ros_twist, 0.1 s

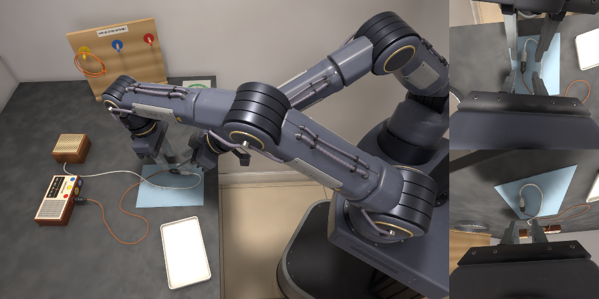R 538 304 74, 63 31 -71, -44 90 0, 34. L 581 325 71, -24 -12 -97, -44 90 0, 34. Camera 176 619 701, 37 -51 -78, -82 -57 -2

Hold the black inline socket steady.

right_twist: {linear: {x: 0.003, y: -0.003, z: -0.002}, angular: {x: 0.00, y: 0.00, z: 0.00}}
right_gripper: {position: 0.034}
left_twist: {linear: {x: 0.000, y: 0.000, z: 0.000}, angular: {x: 0.00, y: 0.00, z: 0.00}}
left_gripper: {position: 0.034}
